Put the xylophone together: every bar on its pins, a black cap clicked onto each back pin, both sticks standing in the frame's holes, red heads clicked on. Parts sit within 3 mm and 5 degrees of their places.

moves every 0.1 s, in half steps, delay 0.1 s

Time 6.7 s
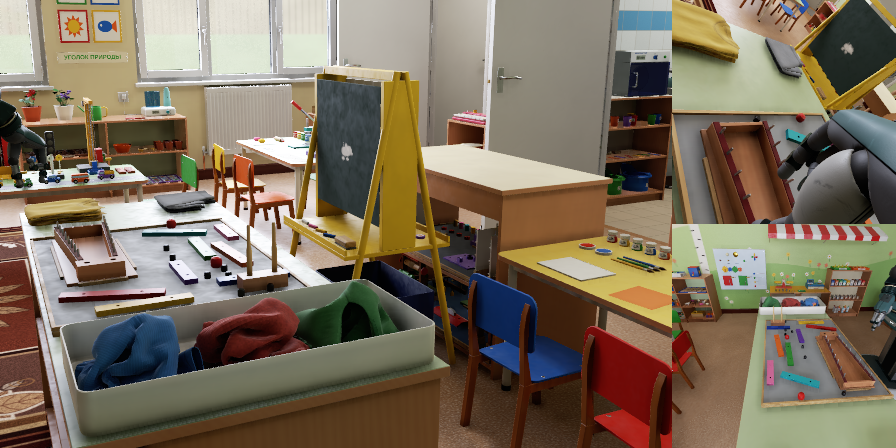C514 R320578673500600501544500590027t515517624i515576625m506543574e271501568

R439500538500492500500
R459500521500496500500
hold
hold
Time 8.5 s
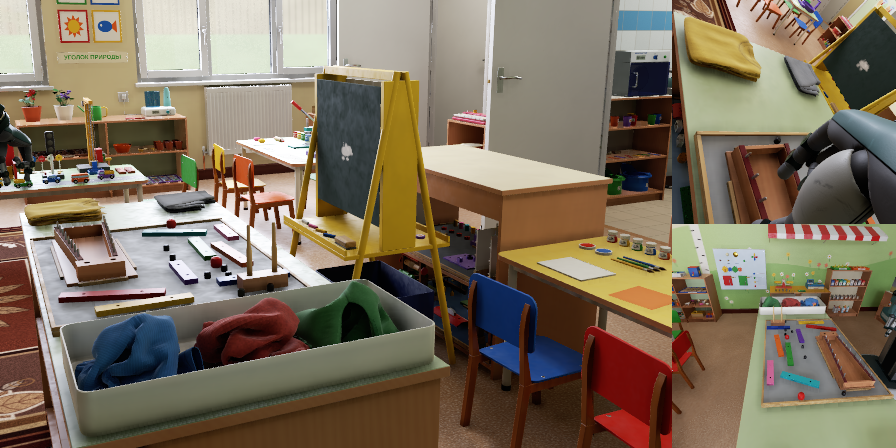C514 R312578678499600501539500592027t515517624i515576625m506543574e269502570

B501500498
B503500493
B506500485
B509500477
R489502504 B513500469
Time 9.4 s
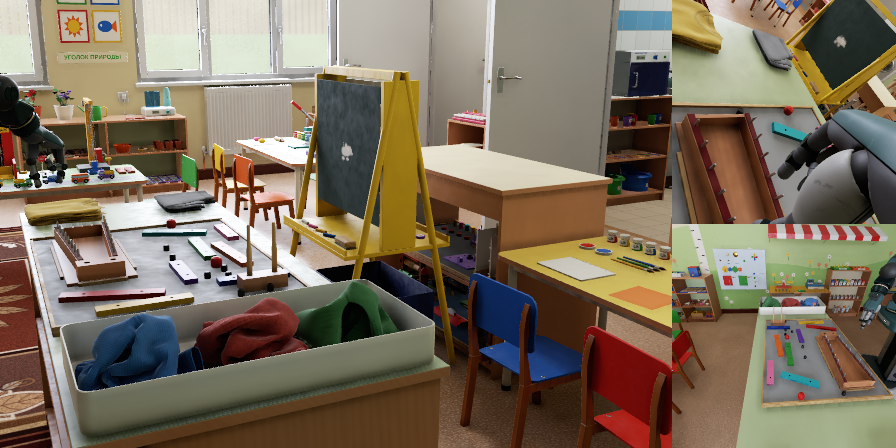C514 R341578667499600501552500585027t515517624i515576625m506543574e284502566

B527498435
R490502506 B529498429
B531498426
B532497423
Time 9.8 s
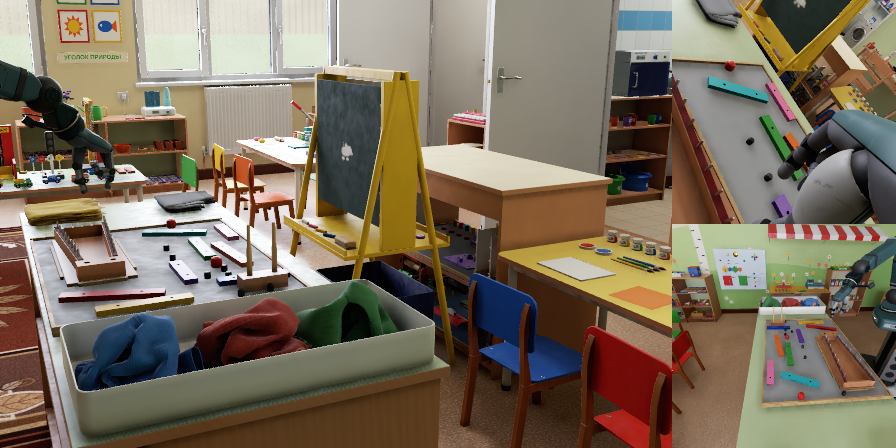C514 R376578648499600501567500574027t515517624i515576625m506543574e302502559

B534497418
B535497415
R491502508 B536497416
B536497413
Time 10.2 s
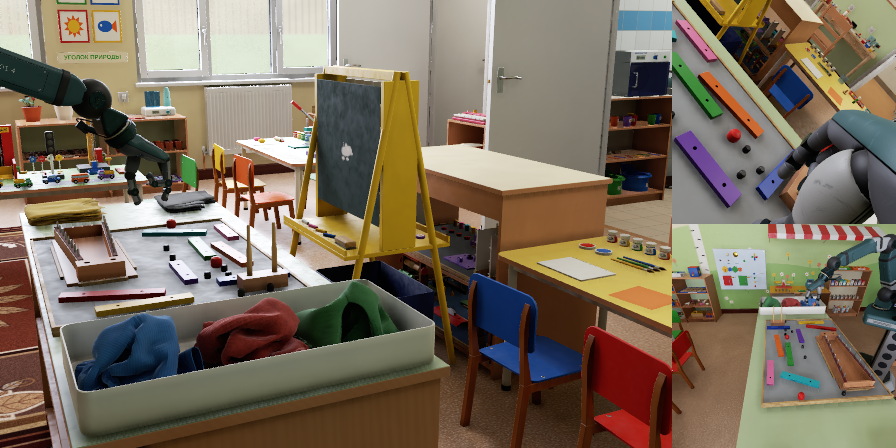C514 R413578614499600501583500556027t515517624i515576625m506543574e321502545

B536496412
B536496411
B535496414
R511508496 B536497417
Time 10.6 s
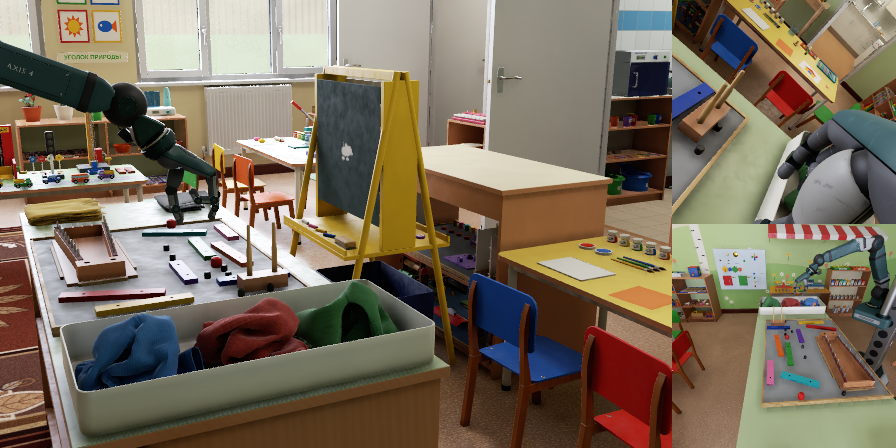C514 R442578572500600500594499533027t515517624i515576625m506543574e338502527

B535497419
B533497421
B531497424
B530497429
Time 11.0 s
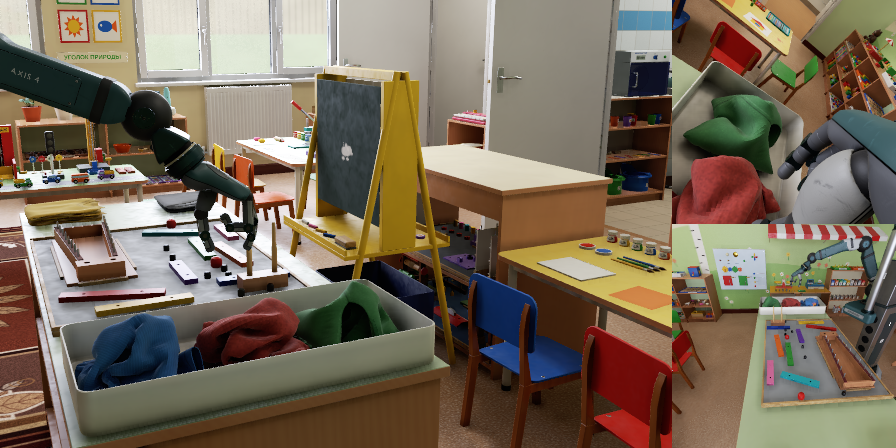C514 R461579525500600501600500510027t515517624i515576625m506543574e348503506

B527497435
B525498440
R498500501 B522498447
B520498453
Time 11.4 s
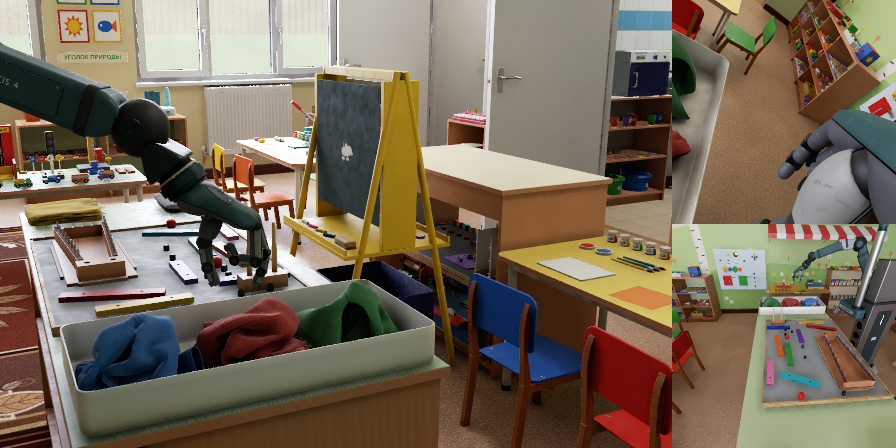C514 R467578485500600501600500491027t515517624i515576625m506543574e353503489

B517498460
R500498500 B514499468
B510499475
B507499481
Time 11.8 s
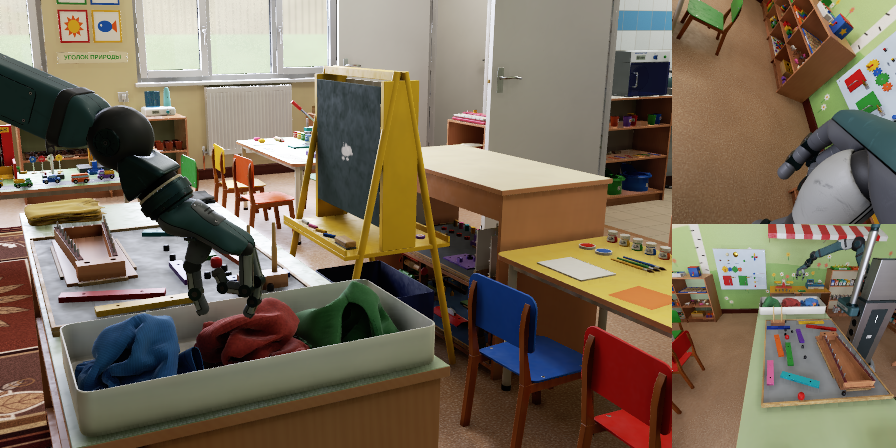C514 R467578462500600501598500480027t515517624i515576625m506543574e354503479

R498500501 B504499488
R499500503
hold
hold
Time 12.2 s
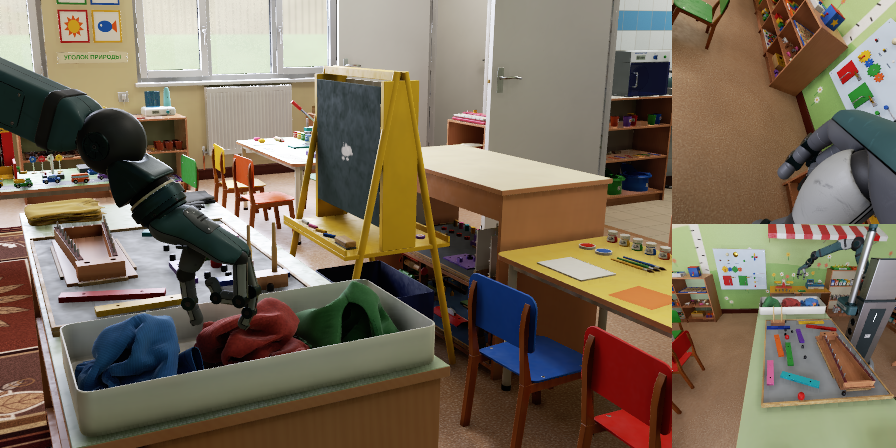C514 R467578458500600501598500478027t515517624i515576625m506543574e354503478

hold
hold
hold
hold
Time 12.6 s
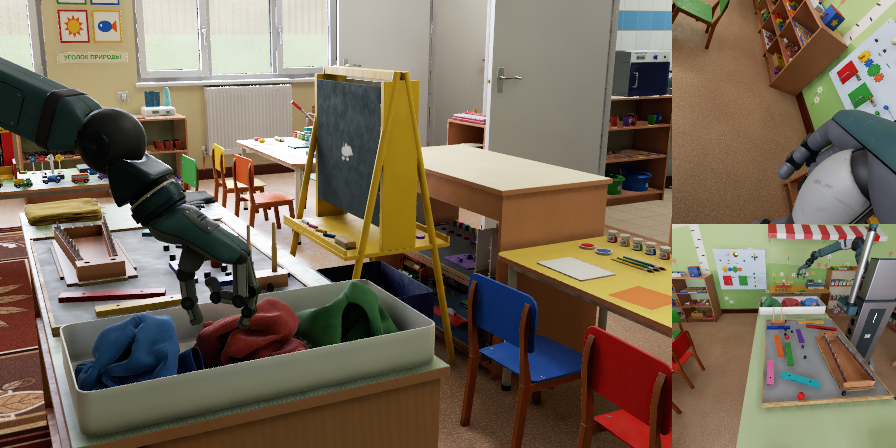C514 R466578457500600501598500478027t515517624i515576625m506543574e354503477

B499500500
B494500501
B486500500
B476500498
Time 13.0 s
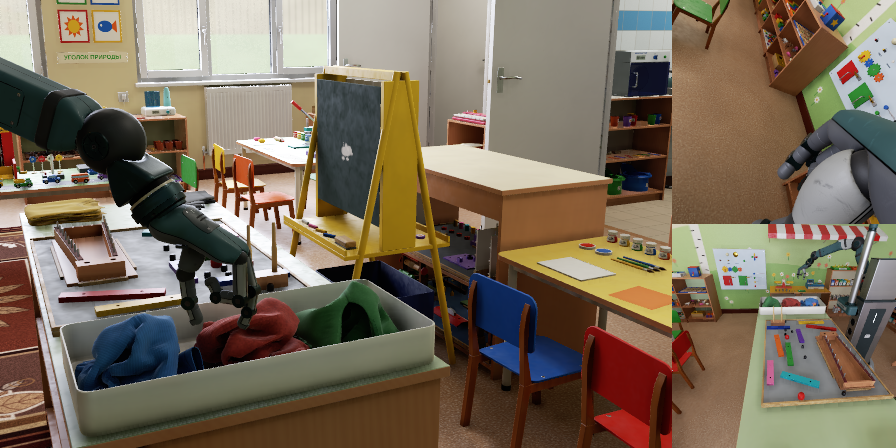C514 R466579459500600501598500479027t515517624i515576625m506543574e353503480

B468500493
B461501491
B454501491
B447501492
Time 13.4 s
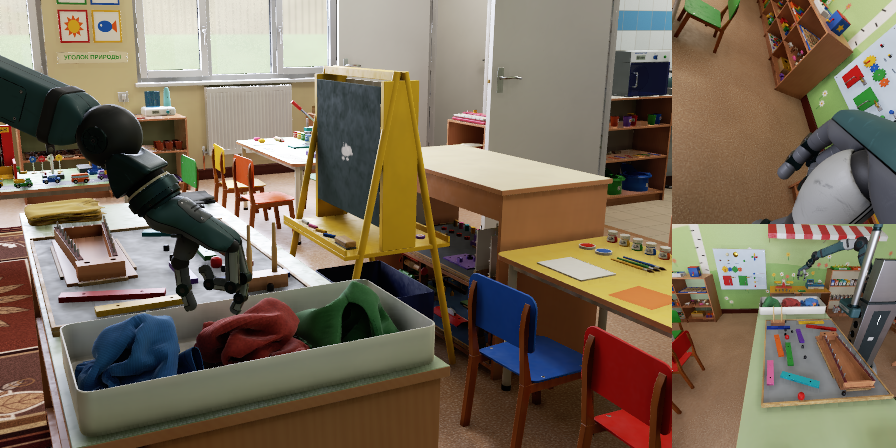C514 R460579472500600501598500479027t515517624i515576625m506543574e346503494

B441501494
B436502494
B432502495
B428502497
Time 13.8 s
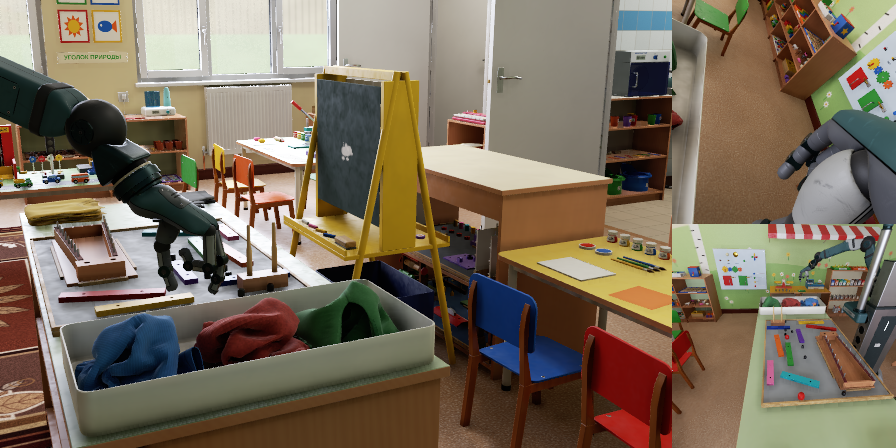C514 R449578493500600501598500478027t515517624i515576625m506543574e335503516

B426502499
B423502499
B423502501
B423501503
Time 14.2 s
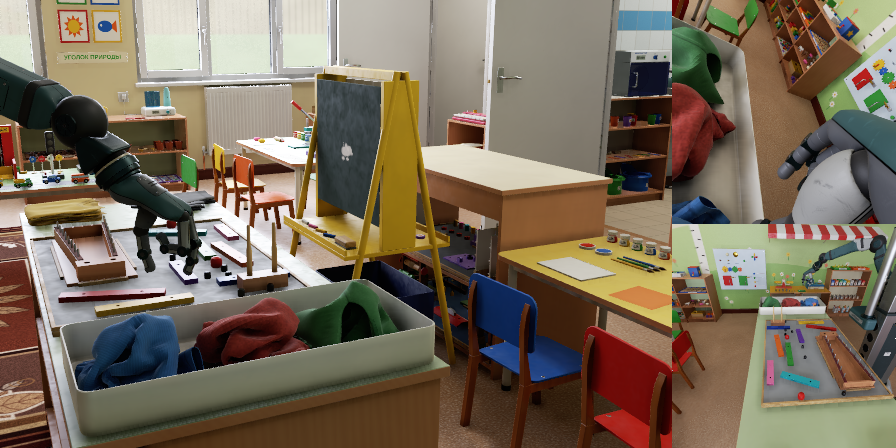C514 R435577518501600501598499478027t515517624i515576625m506543574e320502544

B426501503
B429501502
B432501501
B435501501
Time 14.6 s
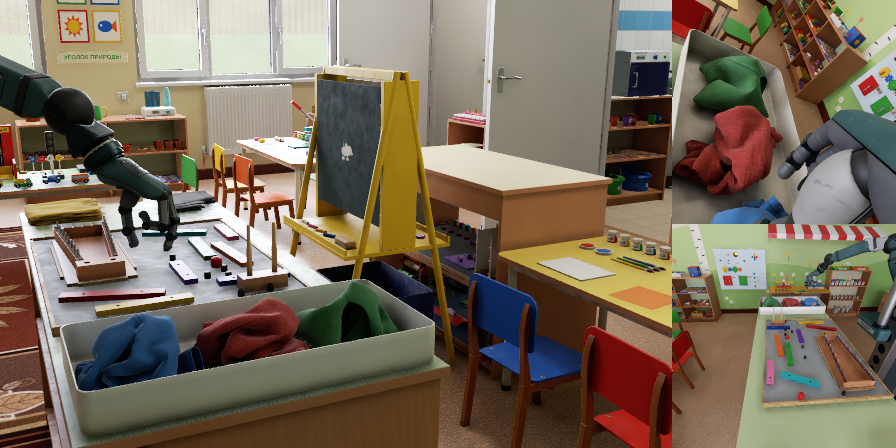C514 R423578545500600501598500478027t515517624i515576625m506543574e307502571

B440501503
B446501503
B453501503
B460501503
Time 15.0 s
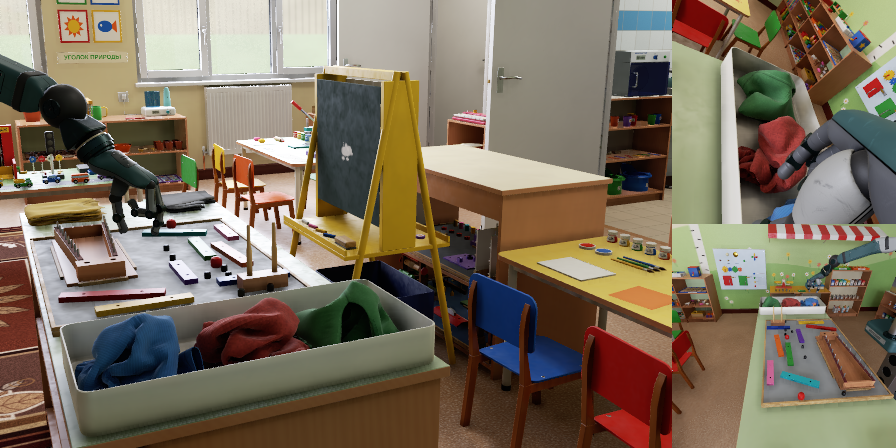C514 R413578567500600501598500478027t515517624i515576625m506543574e297502591

B468500503
B476500503
B484500503
hold
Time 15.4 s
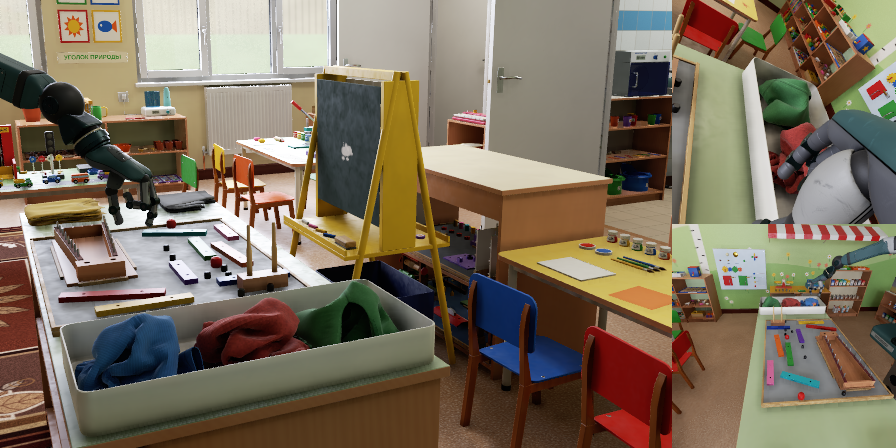C514 R407578579500600501598500478027t515517624i515576625m506543574e293502601

hold
hold
hold
hold
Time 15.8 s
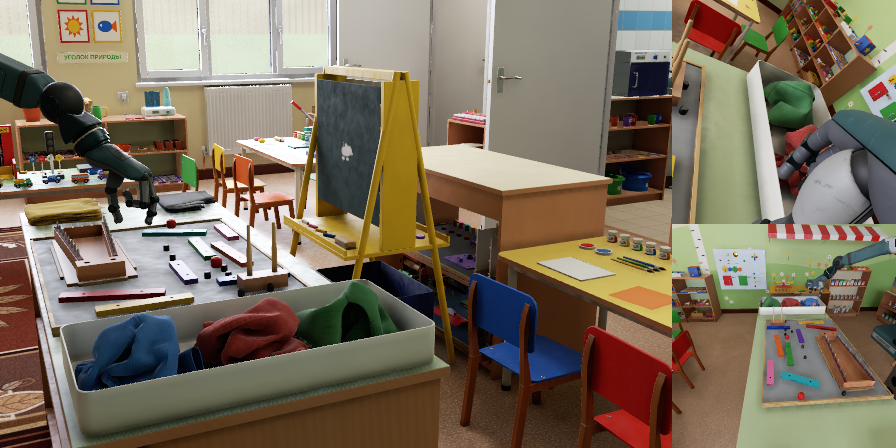C514 R407578580500600501598500478027t515517624i515576625m506543574e293502602

R495514512504508495500 B500500500
R495528515511516491500
R493538520515522486500
R493544523519526484500
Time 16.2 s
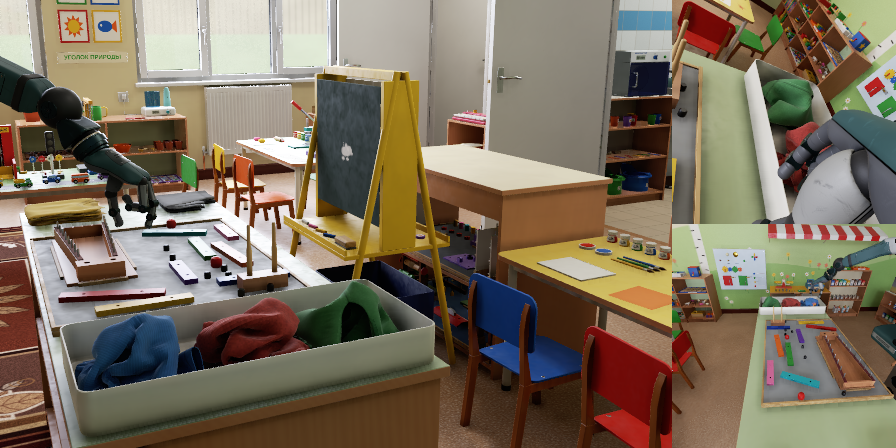C514 R407582582504600506596497472027t515517624i515576625m506543574e292501602

R493548523520526483500
R493548523520526483500
R493548523520524483500
R491548524522524482500
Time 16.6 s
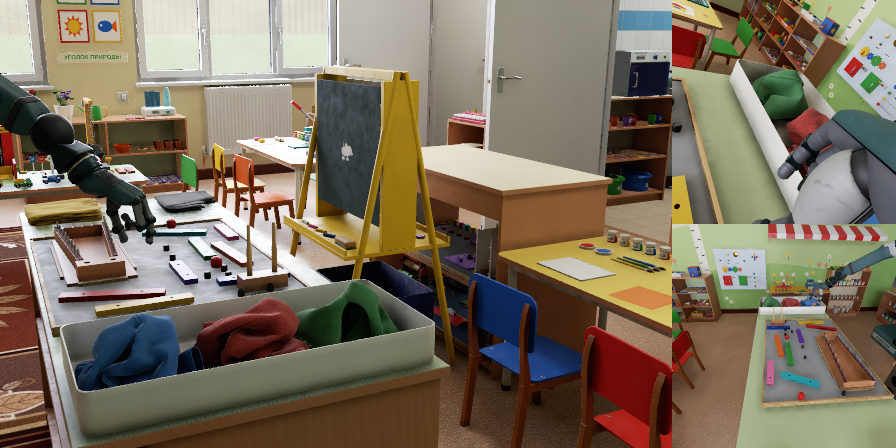C514 R406591585518597518589492454027t515517624i515576625m506543574e292501602

R491548524522524482500
R491548524523524484500
R493548523523522484500
R493550523525522483500
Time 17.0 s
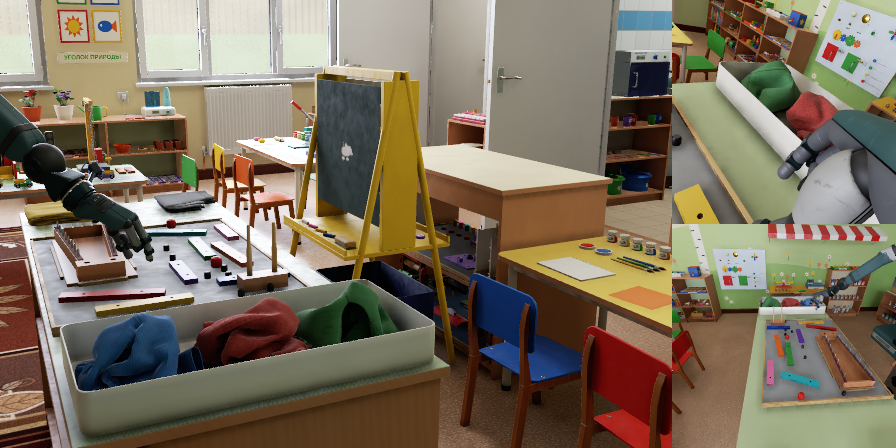C514 R405601589533590530579492439027t515517624i515576625m506543574e294502602

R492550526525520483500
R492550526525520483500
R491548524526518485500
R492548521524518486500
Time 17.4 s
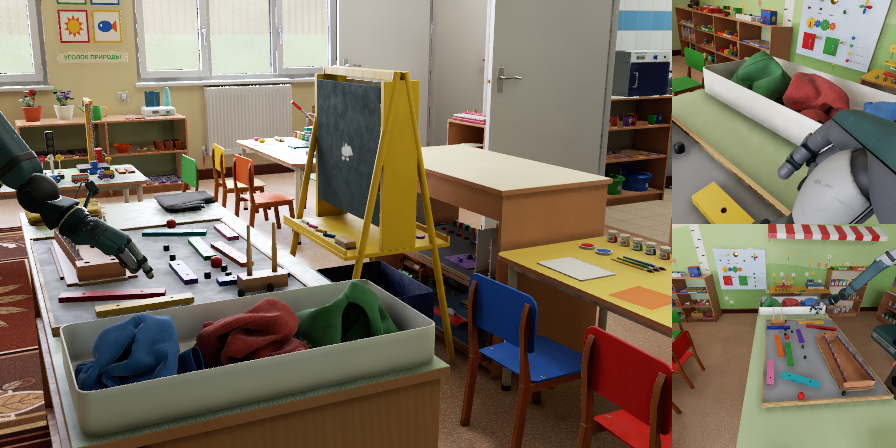C514 R405610593548579539568495427027t515517624i515576625m506543574e300506602

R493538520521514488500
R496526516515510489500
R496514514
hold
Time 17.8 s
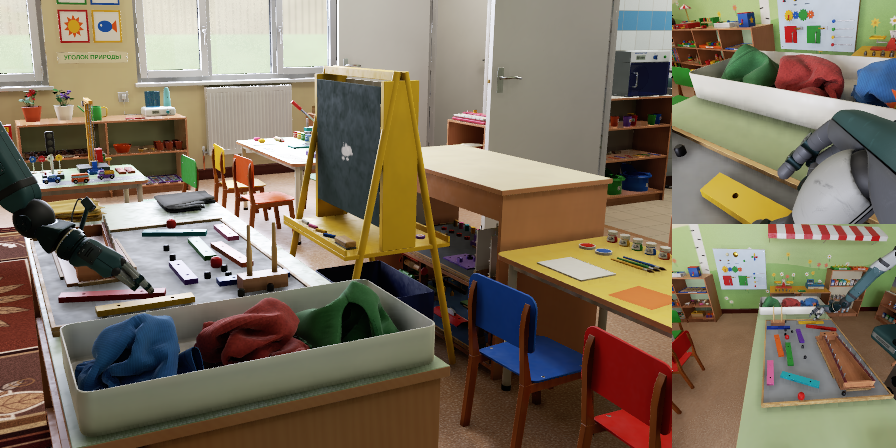C514 R404617596557569544561500421027t515517624i515576625m506543574e305509602

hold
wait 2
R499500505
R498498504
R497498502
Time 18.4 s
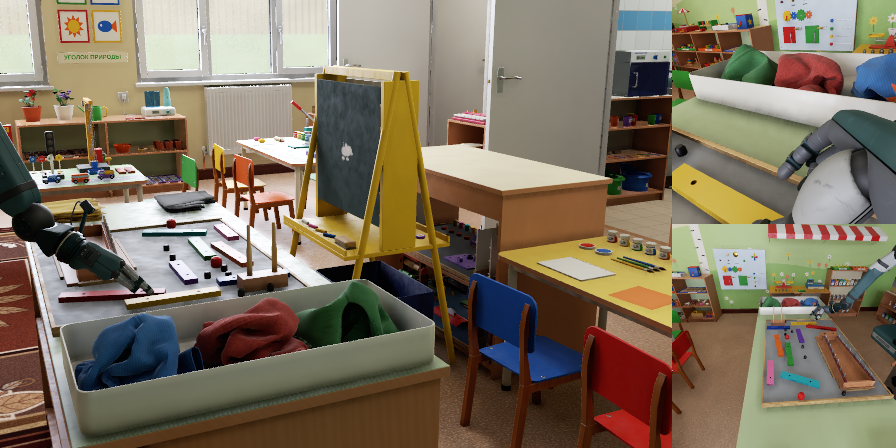C514 R404617596557569544561500421027t515517624i515576625m506543574e305509602

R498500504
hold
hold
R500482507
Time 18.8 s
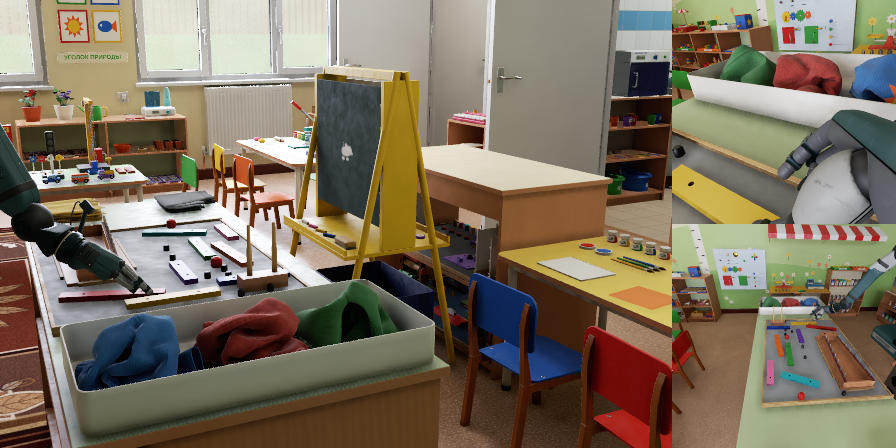C514 R404617595557569544561500421027t515517624i515576625m506543574e305509602

R500468507
R497472506
R497490506
hold
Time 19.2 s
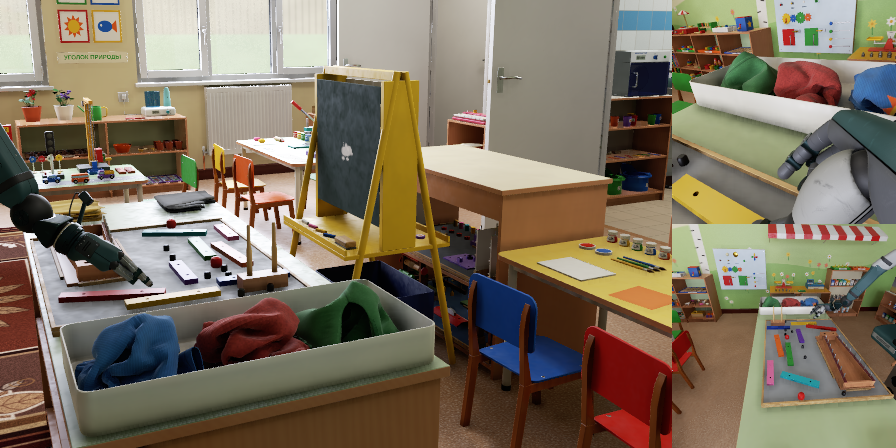C514 R404613595557569544561500421027t515517624i515576625m506543574e302507602

hold
B499500500
B490500500
B475500499
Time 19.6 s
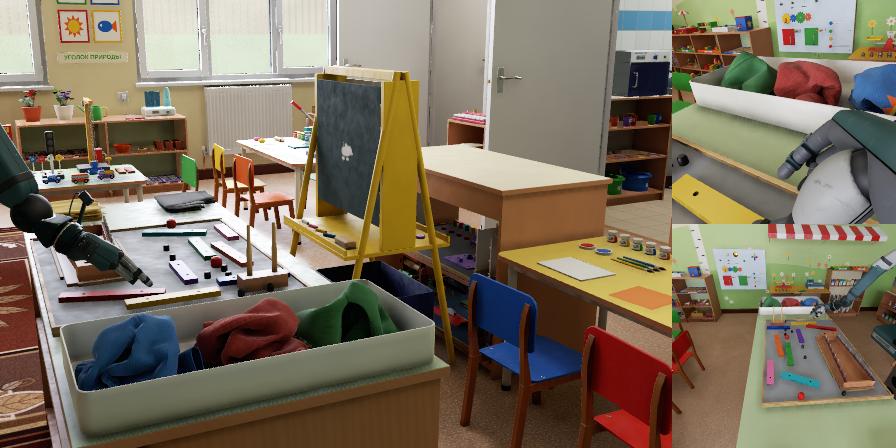C514 R404613596557569544561500421027t515517624i515576625m506543574e301507603

B461500498
B454500497
B456500498
B471500500
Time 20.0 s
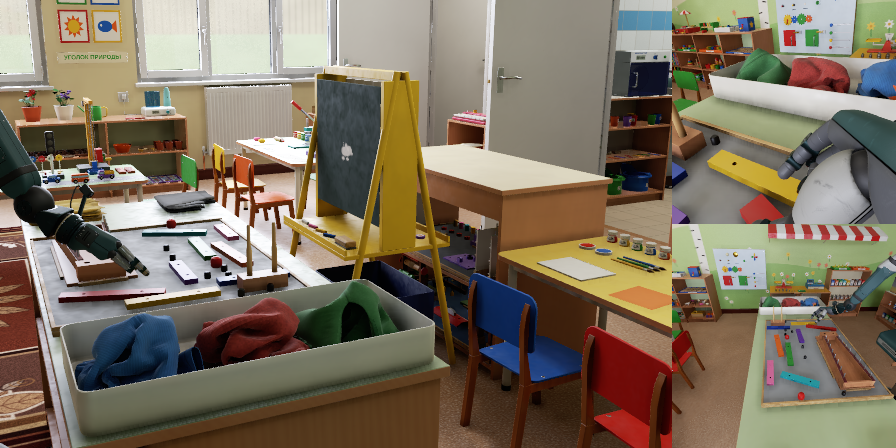C514 R395612614558569542560498420027t515517624i515576625m506543574e294507618

hold
hold
hold
hold
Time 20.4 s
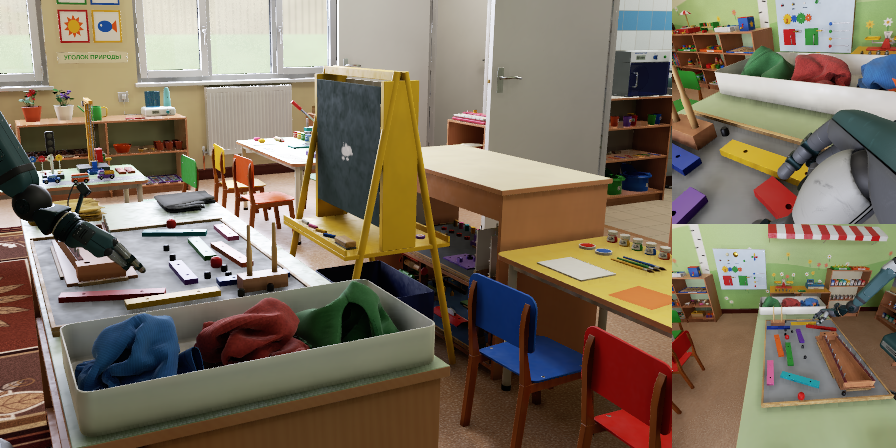C514 R395612616558569543560499420027t515517624i515576625m506543574e294507620

hold
hold
hold
hold
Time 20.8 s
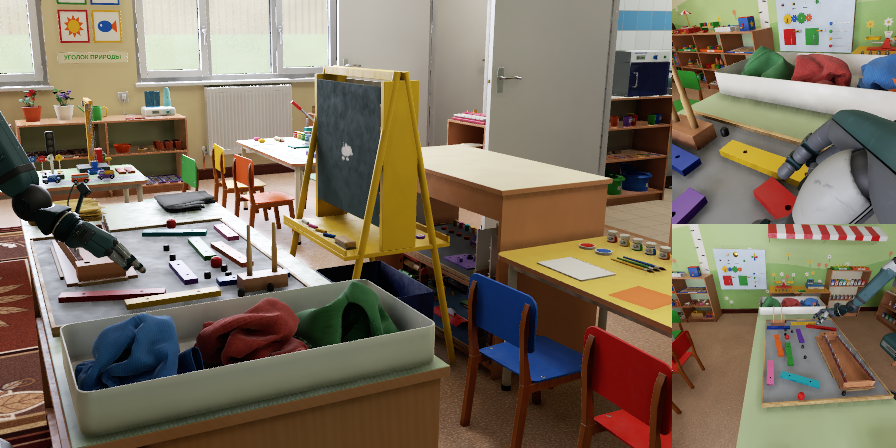C514 R396612616558569543560499420027t515517624i515576625m506543574e294507620

hold
R526506466501498502500t500501500i500499500
R557512455499500503500t501512499i501489499m500500499
R583520447500500504500t500503500i500496500m500501500
R586520445500500504500t501514498i501487498m500500499
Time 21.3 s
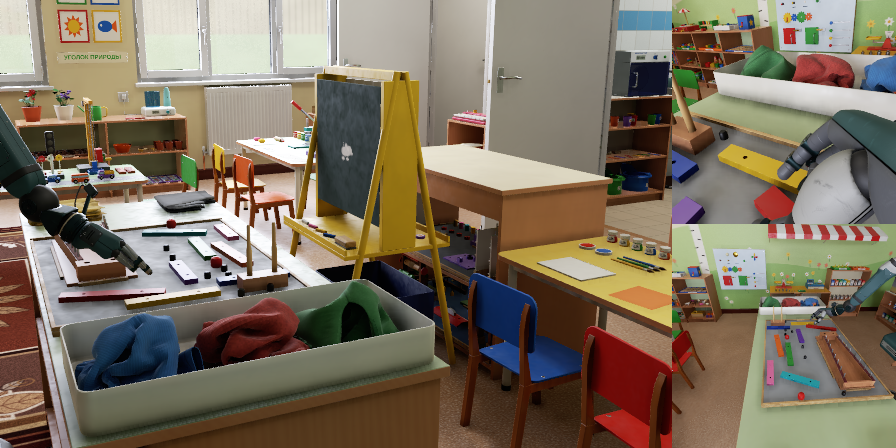C514 R404614613557571542559500420019t515523624i516571625m506543574e300512618

R572514449499498503500t500497500i500503500m500500501
R551510456499498503500
R525506467i499506501
hold
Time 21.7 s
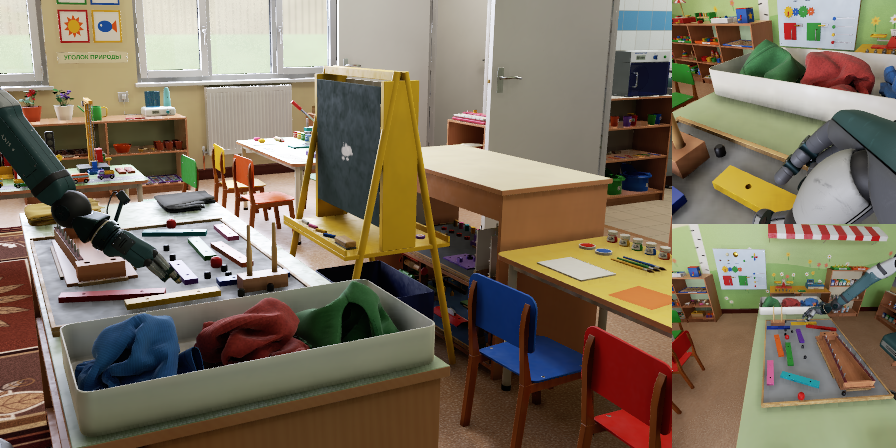C514 R418616608555573541559501420019t515523624i516571625m506543574e307519617

hold
hold
hold
hold
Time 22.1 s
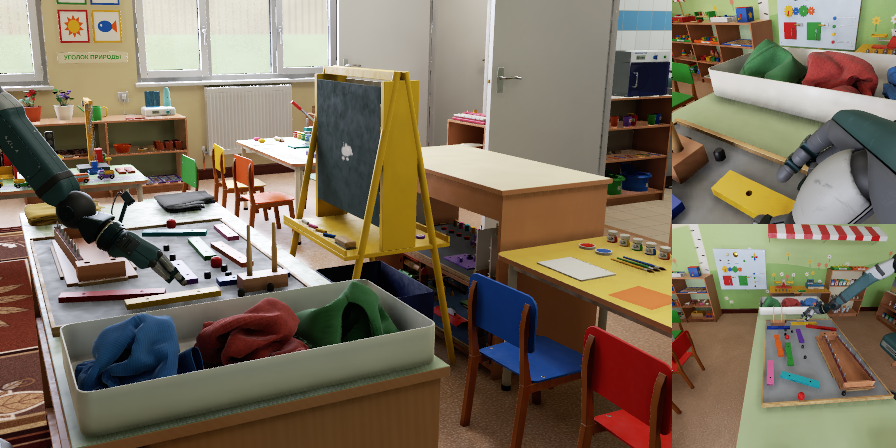C514 R418617608555573541559500419022t515521624i515572625m506543574e307519617

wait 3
R494520471
R495536464500500500500
R496544465
R496536473
R494524478
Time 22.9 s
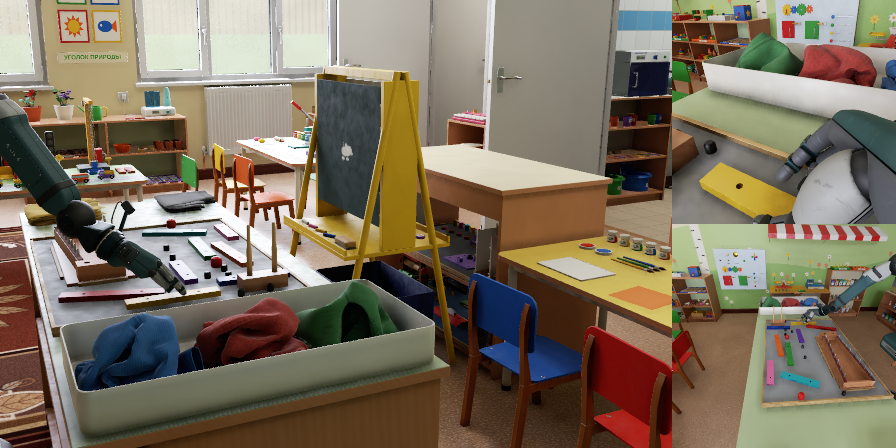C514 R419623606555573540559500419022t515521624i515572625m506543574e310523615

hold
hold
hold
Rt500505500i500495500
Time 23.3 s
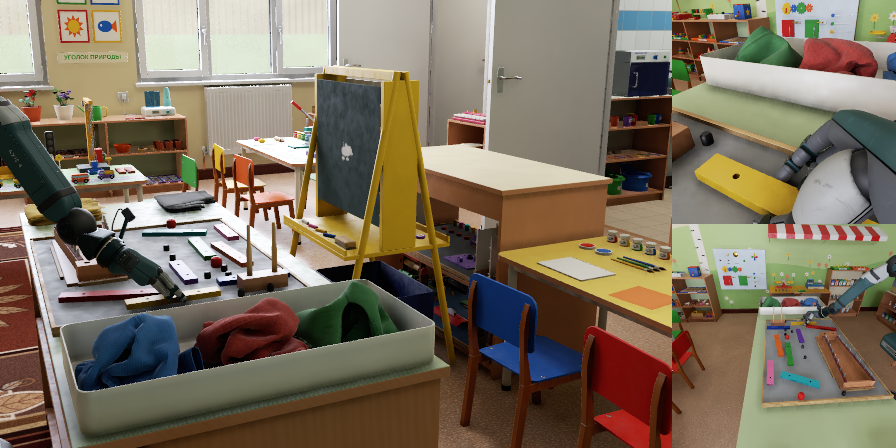C514 R418625606555573540559500419022t515521624i515572625m506543574e311523615

hold
Ri500495500
Rt500503500i500495500
Rt500505499i501494498m500500499
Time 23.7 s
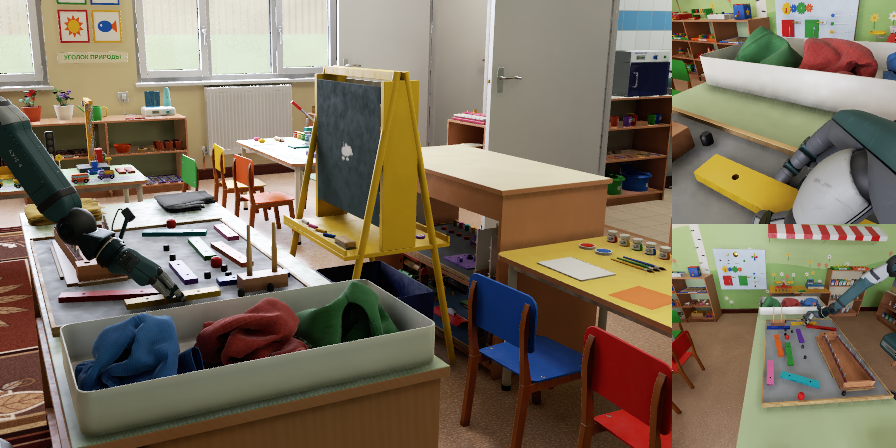C514 R418625606555573540559500419016t515525624i515568626m506543574e311523615

Rt501512497i502487496m500500497
Rt502519495i503482494
Ri502483495m500500497
Rt501518495i502483495m500500497
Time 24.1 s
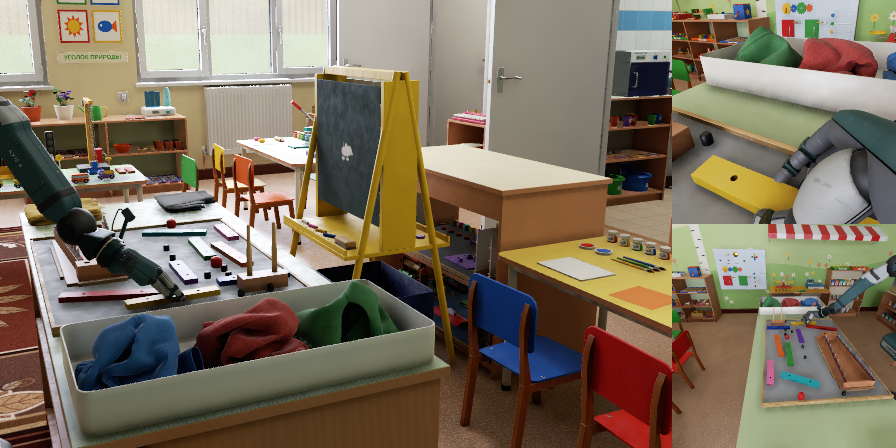C514 R418625606555573540559500419013t516526624i516566625m506544571e311523615

Ri502482495m500500497
Rm500500497
hold
Rt502518495m500500497
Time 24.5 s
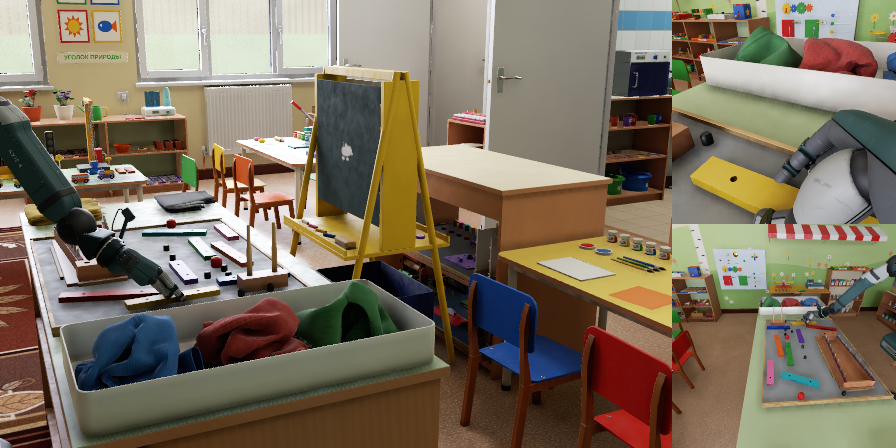C514 R418625606555573540559500419013t515527624i516566625m506544568e311523615

R494486478
R494460478m500500497
R495432480
R495414480
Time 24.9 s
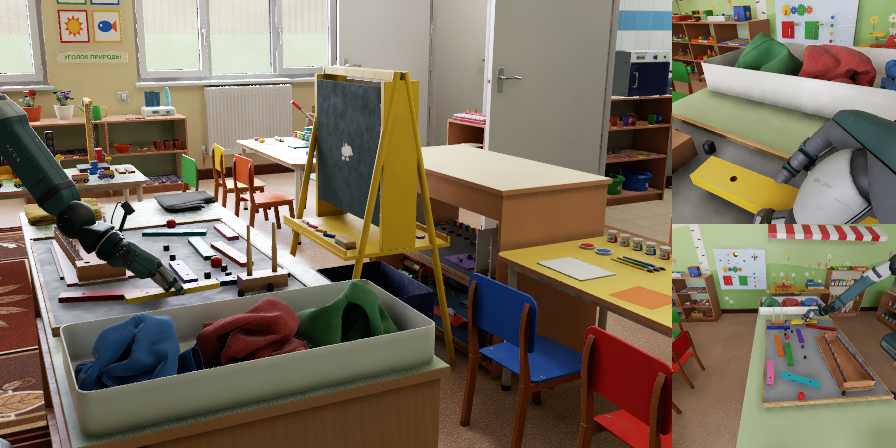C514 R418617606556573540559500419013t515527624i516566625m507544564e307519616

R495414480m500501498
R494430478
R494458478
hold
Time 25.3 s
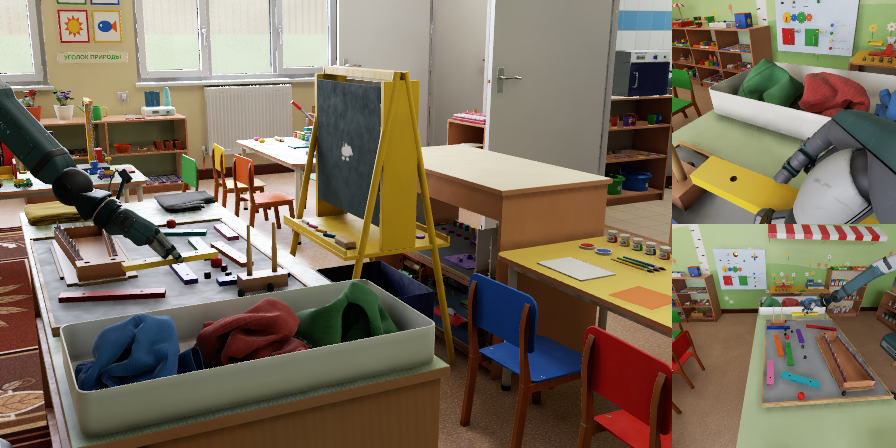C514 R418603606555573540559500419014t515527624i516566625m507545563e300513617

hold
hold
hold
B498500500
B492500500
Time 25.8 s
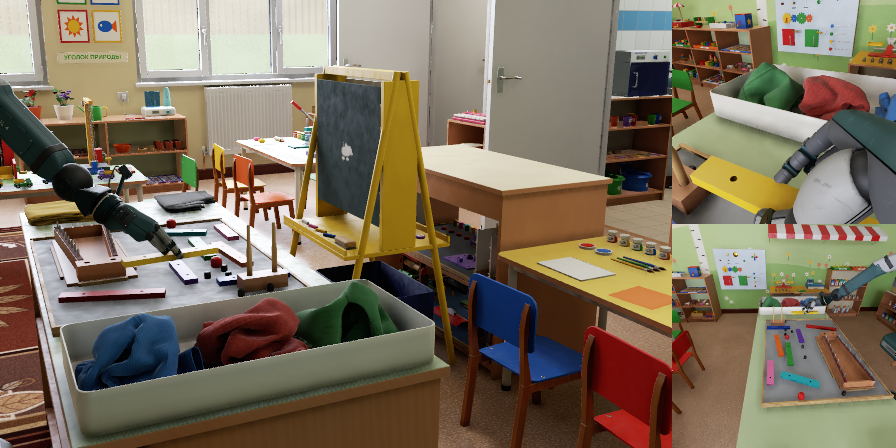C514 R418603606555573540559500419014t515527624i516566625m507545563e300512617

R494500478 B482500500
B472500500
B462500500
B454500500
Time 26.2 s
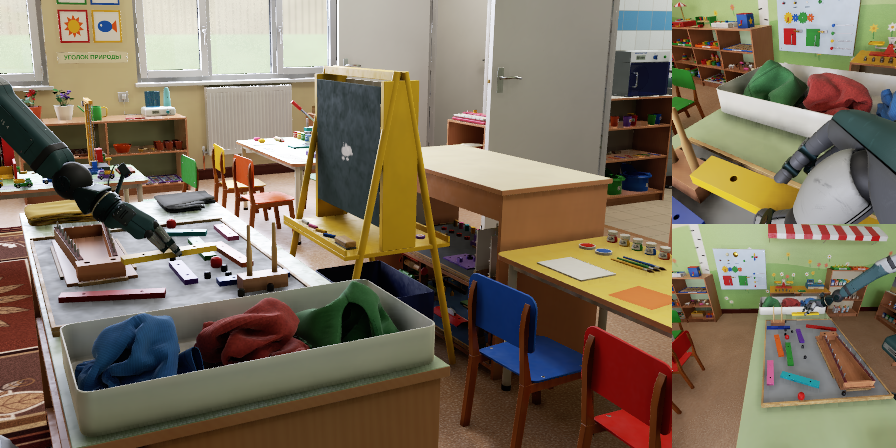C514 R415603615555573540559500419014t515527624i516566625m507545563e296512627

B446500499
B440500499
B434500500
B430500500
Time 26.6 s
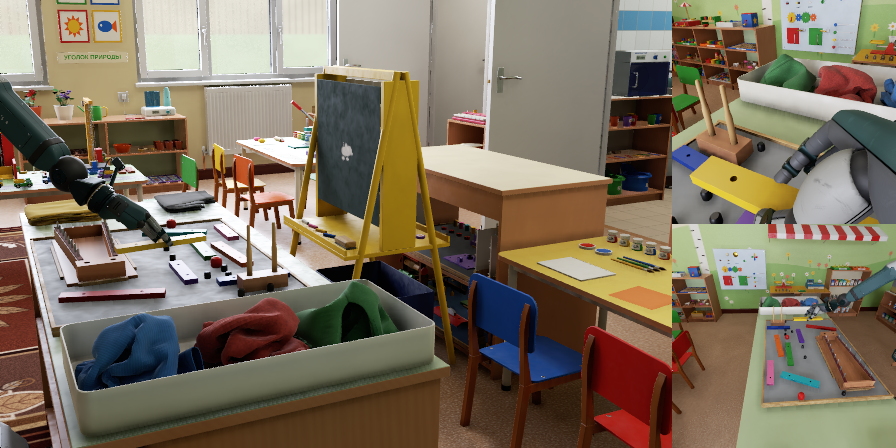C514 R406603635555573540559500419014t515527624i516566625m507545563e285512648

Rt503518495 B427500500
B426500500
B426500500
B428500499
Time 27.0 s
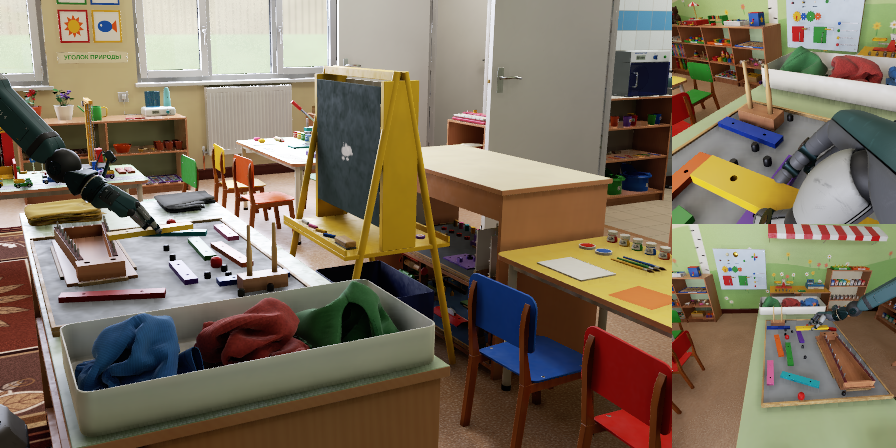C514 R393602661555573541559500419014t516527624i516566625m507545563e272512675

B430500500
B433500500
B439500501
B447500500
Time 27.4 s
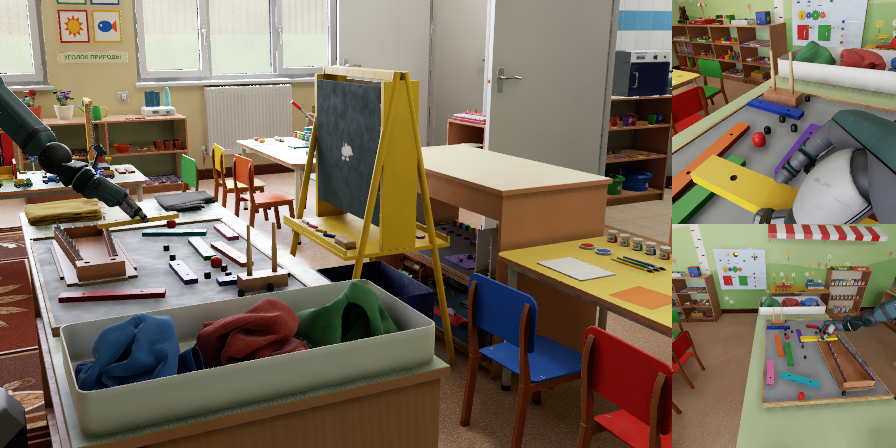C514 R382604684554573541560501420014t516527624i516566625m507545563e261512700

B454500499
B462500499
B471500500
B480500502
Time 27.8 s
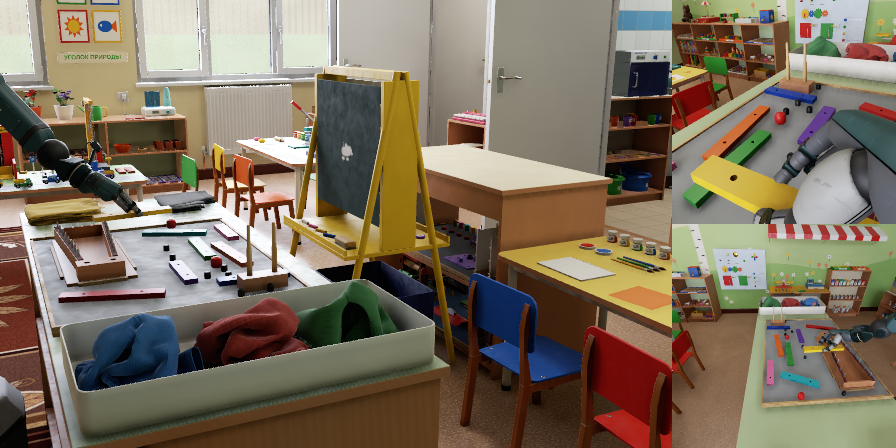C514 R373603700555573541559500419014t516527624i516566625m507545563e252511715

hold
hold
hold
hold
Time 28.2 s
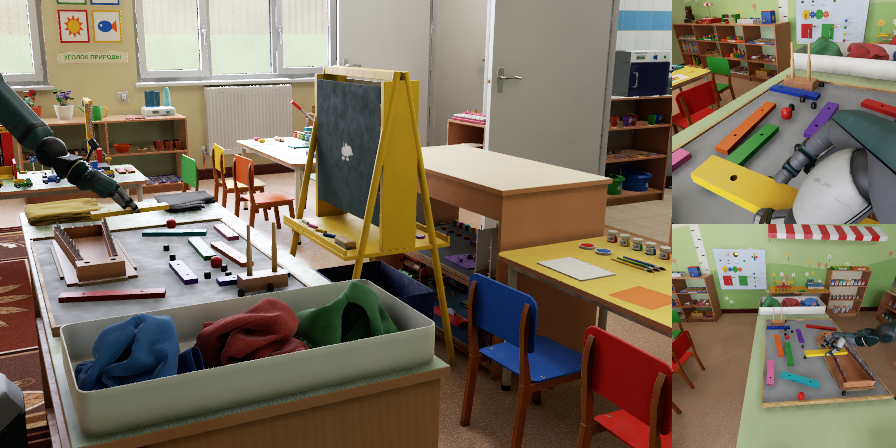C514 R371603704555573541560501420014t516527624i516566625m507545563e251510717

hold
hold
hold
hold
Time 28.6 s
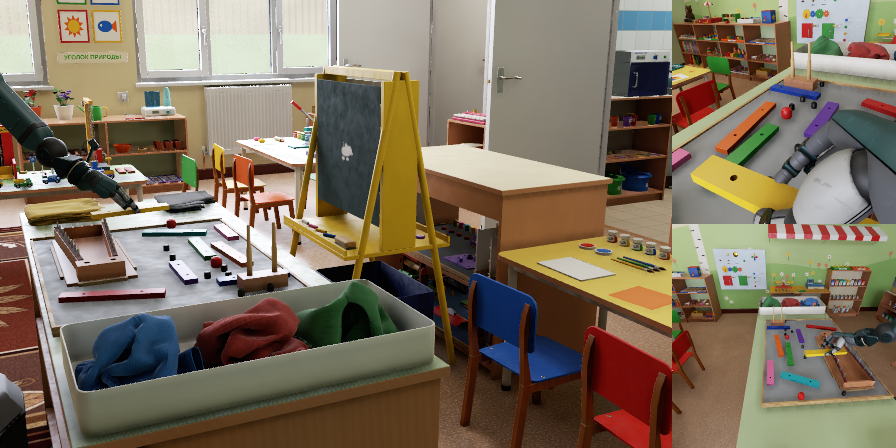C514 R371603704555573541560501420014t516527624i516566625m507545563e251510717

R468500493
R441500486500502500500
R417496481498504501500
R408498477498506501500
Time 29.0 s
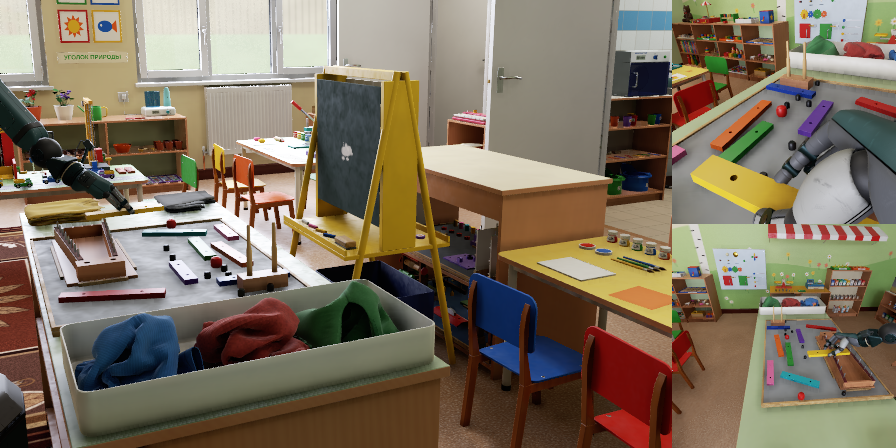C514 R364603702555573540558500419014t516527624i516566625m507545563e245506717

R405500477498506501500
R412504480498506501500
R438514485
R467524491501502502500
